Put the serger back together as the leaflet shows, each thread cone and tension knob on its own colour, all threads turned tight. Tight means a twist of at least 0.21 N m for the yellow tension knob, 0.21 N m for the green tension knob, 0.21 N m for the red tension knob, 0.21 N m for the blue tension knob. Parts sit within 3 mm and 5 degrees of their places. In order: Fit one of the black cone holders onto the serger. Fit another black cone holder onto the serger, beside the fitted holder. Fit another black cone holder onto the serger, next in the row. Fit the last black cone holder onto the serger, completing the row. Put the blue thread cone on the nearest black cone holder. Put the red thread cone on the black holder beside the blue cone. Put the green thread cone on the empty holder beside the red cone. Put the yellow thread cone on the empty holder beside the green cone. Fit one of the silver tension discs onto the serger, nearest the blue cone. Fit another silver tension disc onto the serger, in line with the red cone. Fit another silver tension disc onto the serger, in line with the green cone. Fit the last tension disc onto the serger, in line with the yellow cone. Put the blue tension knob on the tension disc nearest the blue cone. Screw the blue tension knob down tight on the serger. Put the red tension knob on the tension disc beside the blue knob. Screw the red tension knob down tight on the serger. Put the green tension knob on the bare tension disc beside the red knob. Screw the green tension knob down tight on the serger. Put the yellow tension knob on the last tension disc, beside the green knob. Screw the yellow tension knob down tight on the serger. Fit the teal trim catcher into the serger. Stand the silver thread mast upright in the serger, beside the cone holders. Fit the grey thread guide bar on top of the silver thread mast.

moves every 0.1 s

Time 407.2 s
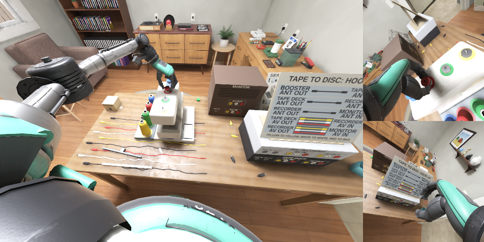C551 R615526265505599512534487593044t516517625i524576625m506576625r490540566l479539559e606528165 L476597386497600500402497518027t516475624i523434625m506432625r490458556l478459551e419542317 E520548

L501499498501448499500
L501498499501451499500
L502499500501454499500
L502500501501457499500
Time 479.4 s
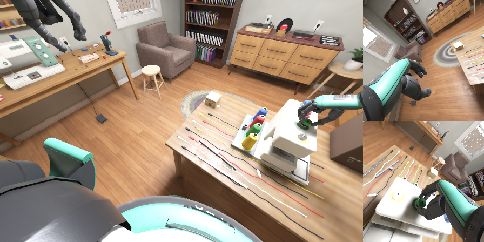C551 R621596325499600498427501568021t514527624i524563625m506564625r490540563l479539556e619538232 L429525334505599512466513407040t515481625i524426626m506426625r490460566l479460559e373535260 E520548

R501500500501550501500t502514496i498491497m500492497l500500498
R501500500501546500500r500500497l500500498e506489471
R501500500501543500500l500500498
R501500500500542500500r500501497l500501498
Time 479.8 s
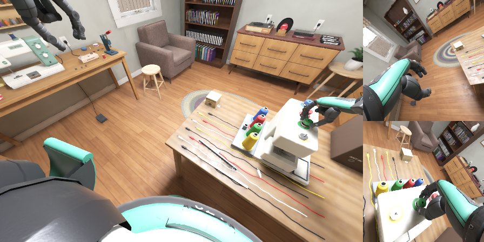C551 R621595325498600500486500599021t514528624i524563625m506564625r490540559l479539553e622533219 L429525334505599512466513407040t515481625i524426626m506426625r490460566l479460559e373534260 E520548

R501500500500541500500
R501500500500543500500
R502500500500545500500i499491497r499501498l500501499
R502500500499548500500
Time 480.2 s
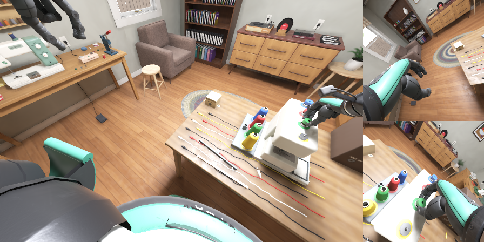C551 R621595325498600500546501589021t515527624i524563625m506564625r490541557l479540552e622532219 L429524334505599512466513407040t515481625i524426626m506426625r490460566l479460559e373534260 E520548

R502500500499552500500
R502500499499556500500
R502500499499557500500
R501500499499557500500e483500547
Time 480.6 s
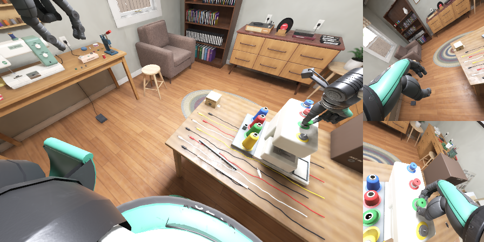C551 R621595325498600501598502520021t515526624i524562625m507563624r490542556l478541551e619534234 L429525334504599512466513407040t515481625i524426626m506426625r490460566l479460559e373534260 E520548

R501500499499557500500
R501500498499548500500t501516496i498493498m499494498r500501499l500501500
R500500498499532500500
R500500499499517500500t501508498i499497499m500497499
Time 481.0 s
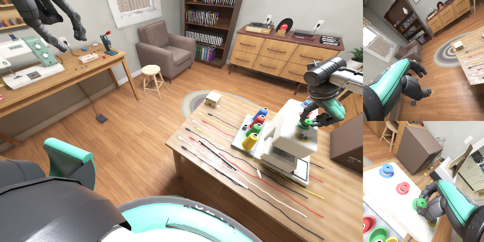C551 R622596325498600501592502461021t515526624i524562625m506563625r490543556l478542551e612536249 L429525334504599512466513407040t515481625i524426626m506426625r490460566l479460559e373535260 E520548

R501500498499508501500t500499500i500499500m501500500r500499500l500499500
Ri501501500m501501500
R500500499500501500500t500499500i500502500m500502500
Rt500499500i500503500m500503500
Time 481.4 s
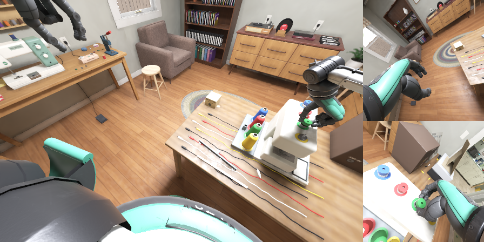C551 R622596325498600500590502457025t515524624i524563625m507564625r490541556l478541551e611536252 L429525334505599512466513407040t515481625i524426626m506426625r490460566l479460559e373535260 E520548

Rt500498500i500503500m500503500
Rt500496500i500507500m500506500r500499502l501499503
Rm500506500r500499506
Rt500499500i500505500r500499505l501499506
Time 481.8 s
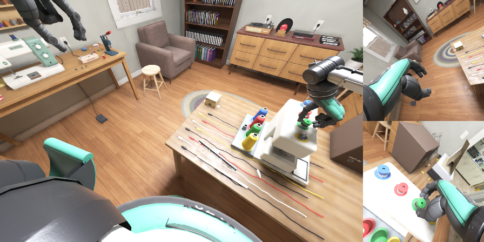C551 R622596324498600500590502457034t515520624i524569625m507570625r490540558l478540553e610536252 L429525334505599512466513407040t515481625i524426626m506426625r490460566l479460559e373535260 E520548

R500499500500496500500t500501500
R500499501500489500500r500501504
R500499501500475500500l500500502e511493482
R500500501500458500500l500500502
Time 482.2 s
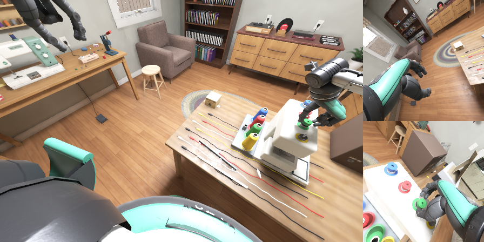C551 R622596325498600500598502482035t515521624i524572625m507572625r490541564l478540558e613535248 L429525334505599512466513407040t515481625i524426626m506426625r490460566l479460559e373535260 E520548

R500500500500447499500r500500502
R499499499500444499500
R499499499500444499500r500499501e515496455
R499500500501443500500
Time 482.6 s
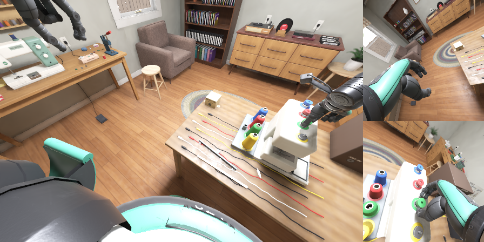C551 R621596325500600498581501559035t515521624i524572625m507572625r490540566l478540559e620533231 L429525334505599512466513407040t515481625i524426626m506426625r490460566l479460559e373535260 E520548

R499499501501445500500
R499499500501449501500
R500500500500452501500
R500499500501455501500
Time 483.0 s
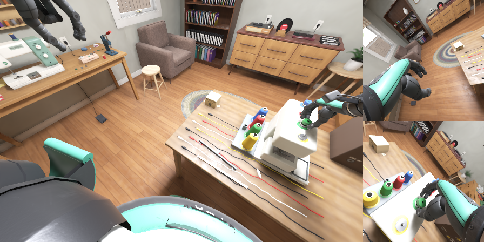C551 R621596325500600498521502598035t515521624i524572625m507572625r490540566l478540559e622534219 L429525334505599512466513407040t515481625i524426626m506426625r490460566l479460559e373535260 E520548

R500499500501457501500e500500499
R501499500501458501500
R500498501501457501500
R499500500500456501500
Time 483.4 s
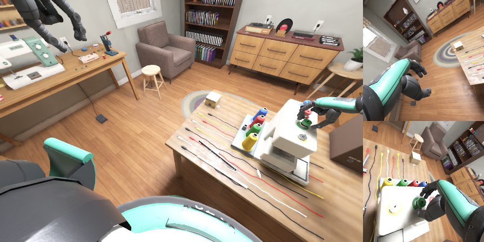C551 R621596325500600499460501592035t515521624i524572625m507572625r490540566l478540559e622535221 L429525334504599512466513407040t515481625i524426626m506426625r490460566l479460559e373535260 E520548

R499500500500452501500
R500500500500447501500
R500500500500445501500e480504556
R499500500499446500500t500501500
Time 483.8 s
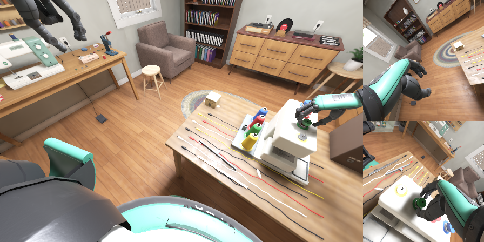C551 R621596325500600500408500539035t515521624i524572625m507572625r490540566l478540559e617539239 L429525334504599512466513407040t515481625i524426626m506426625r490460566l479460559e373535260 E520548

R499499500499456500500t500505500i499496500m500496500
R499499500499469500500
R500499499499483500500t500504500i500496500
Rt500501500i500496500m500496500
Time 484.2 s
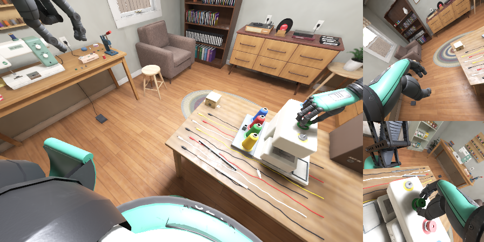C551 R621596325499600500400499501028t515525624i524567625m507568625r490540566l478540559e606539257 L429525334504599512466513407040t515481625i524426626m506426625r490460566l479460559e373535260 E520548

Rt500499500i500496500
Ri500496500m500496500
Ri500496500m500496500
R500500500500506499500i500496500m500501500
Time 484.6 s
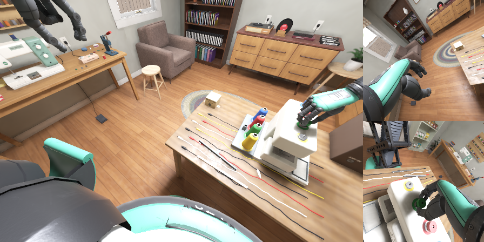C551 R621596325500600499400500502025t515524624i524563625m507564625r490540566l478540559e606539258 L429525334505599512466513407040t515481625i524426626m506426625r490460566l479460559e373535260 E520548

R500500500500514500500t500501500i499500500m499500500
R501500499500529500500t500509498i499498499m500497499r500500499
R502500500500544501500t501514497i499495498m500494498r500500497l501500497e531497445
R501499500500554501500t502514497i499493498m500494498
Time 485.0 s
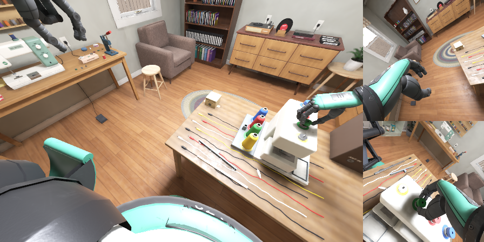C551 R621596325499600498412500548022t514527624i524563625m507565625r490540564l479540558e615538243 L429525334505599512466513407040t515481625i524426626m506426625r490460566l479460559e373534260 E520548

R501499500501557501500t502513497i499492498m499492497r500500497
R501499500501553501500t502514497i499491498m499491497r500500497l501500498
R501499500501548501500i499491497l501501498e508490462
R501499500501545500500t502514496r500500497l500500498
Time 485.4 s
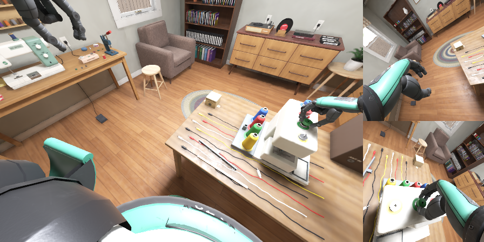C551 R621596325498600499468500595021t514527624i524563625m506564625r490540561l479540555e622536222 L429525334505599512466513407040t515481625i524426626m506426625r490460566l479460559e373535260 E520548

R501499500501543500500l500500498
R501500500500541500500r500501497l500500498
R501500500499541500500
R501499499499544500500
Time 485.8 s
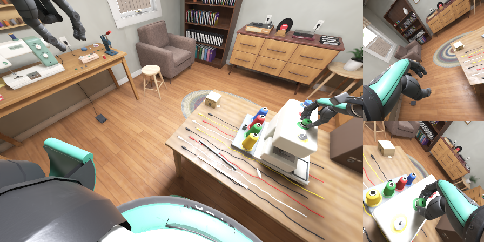C551 R621596325497600499528501596021t514527624i524563625m506564625r490541558l479540553e622533218 L429525334504599512466513407040t515481625i524426626m506426625r490460566l479460559e373535260 E520548

R502499500500546500500t503514496r500501498l500501499
R502500500500549499500
R502499499499554499500
R501499499499557500500r499501499l500501499e490499543
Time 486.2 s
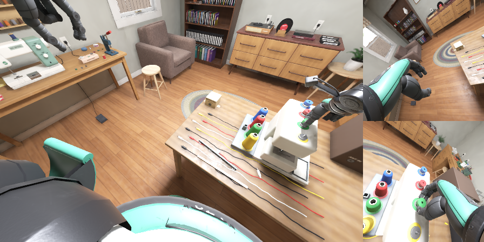C551 R621596325498600500585502552021t516527624i524563625m506563625r490542556l478541552e621534226 L429525334504599512466513407040t515481625i524426626m506426625r490460566l479460559e373535260 E520548

R501500500499557500500
R501499499498556500500
R501499499498555501500e478503548
R500500499499544500500
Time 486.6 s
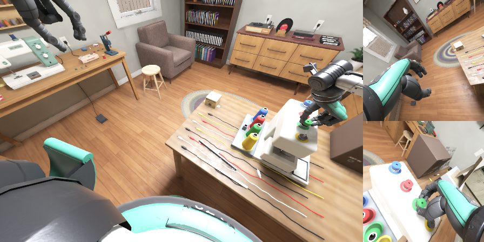C551 R622596325497600500599503484021t516526624i524562625m506563625r490542556l478542551e614535245 L429525334504599512466513407040t515481625i524426626m506426625r490460566l479460559e373535260 E520548

R500499499499527500500t501514497i499494499m500495498r500501500
R500499499499514500500t501506499i499498499m500498499
R501499499500507500500t501500500i500501500m500501500r500499500
R500499499500503500500t501499500r500499500
